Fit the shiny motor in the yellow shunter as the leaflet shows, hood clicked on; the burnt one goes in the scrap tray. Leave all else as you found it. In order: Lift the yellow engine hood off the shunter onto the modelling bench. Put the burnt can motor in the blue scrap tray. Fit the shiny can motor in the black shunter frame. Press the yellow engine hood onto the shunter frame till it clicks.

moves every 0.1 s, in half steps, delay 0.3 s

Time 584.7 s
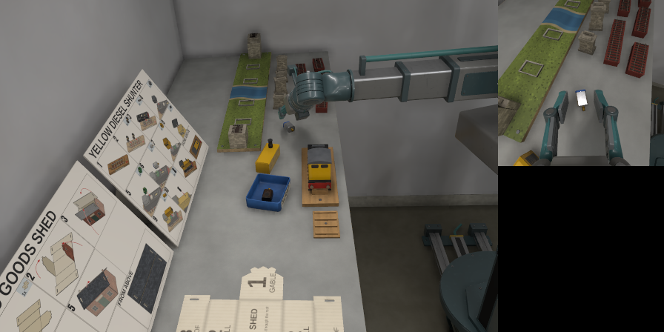C535 R515675562475565572594500533043e555638522

R500502500
hold
hold
hold
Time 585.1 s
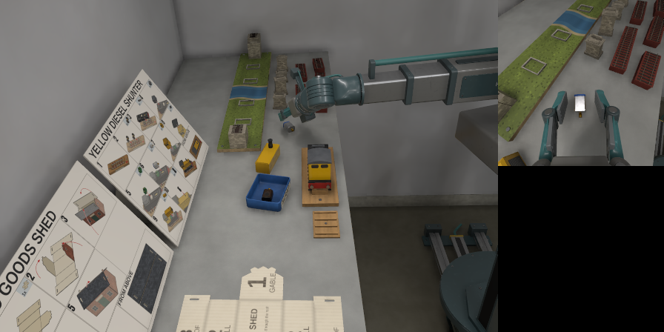C535 R516677564469563571592500540045e558641524

hold
R496518505
R491536509
R490546510
R493542507
R498528503
R499512502500500500470
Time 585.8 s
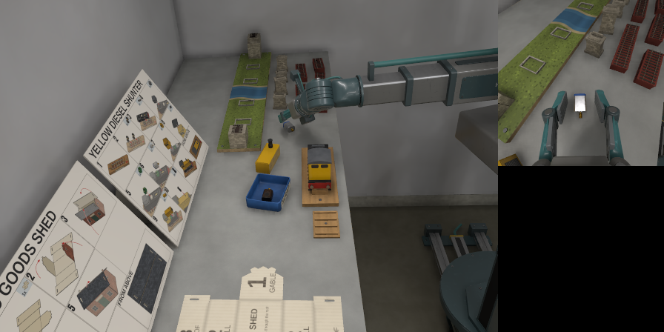C535 R515681564469563571592500540045e557645525

R500504500
hold
hold
R500500500
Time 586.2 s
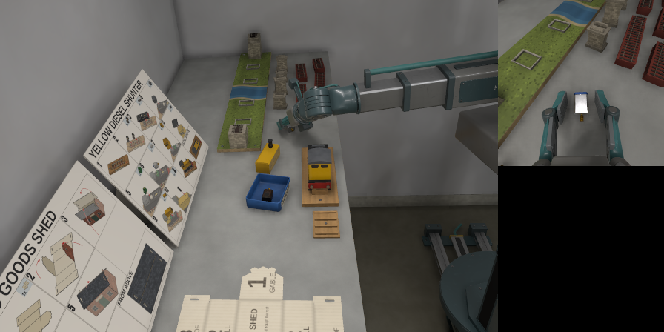C535 R514685565469563571592500540042e557648525

hold
R500498500
R502482497498506499500
R503468492494514498500
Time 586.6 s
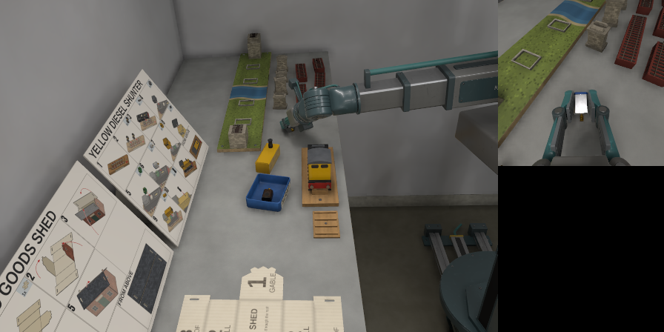C535 R514685565469563571592500540023e557648525

R506466485488532496500
R509474477482550494500
R512484469476562495500
R515488466475568497500
